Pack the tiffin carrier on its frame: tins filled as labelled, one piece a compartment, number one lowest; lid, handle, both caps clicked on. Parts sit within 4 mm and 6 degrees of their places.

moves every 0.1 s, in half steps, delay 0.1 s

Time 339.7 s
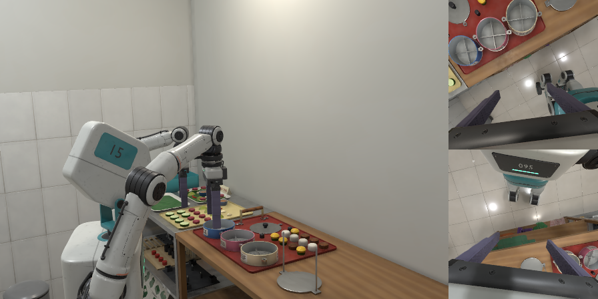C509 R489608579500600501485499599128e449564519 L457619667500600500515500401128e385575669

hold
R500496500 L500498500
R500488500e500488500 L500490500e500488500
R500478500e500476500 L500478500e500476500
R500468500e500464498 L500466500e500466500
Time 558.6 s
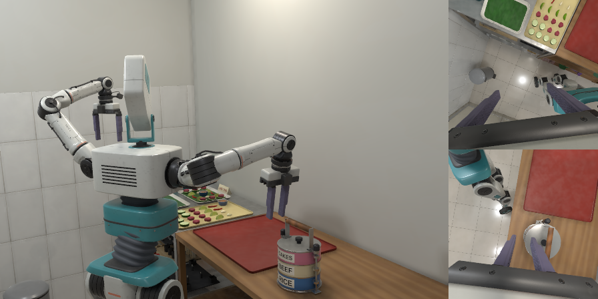C509 R541617609491598516586500551040e484564561 L361569767500600500587500451128e316525712

hold
hold
hold
hold
hold
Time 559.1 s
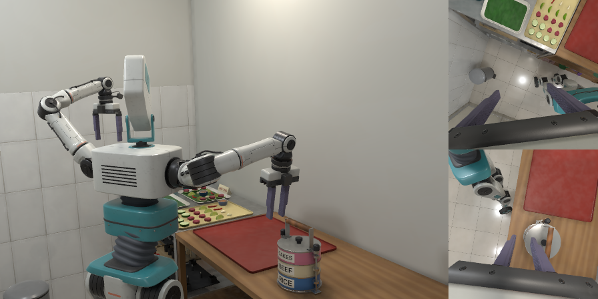C509 R541617609491598516586500551040e484564561 L361569767500600500587500451128e316525712

done
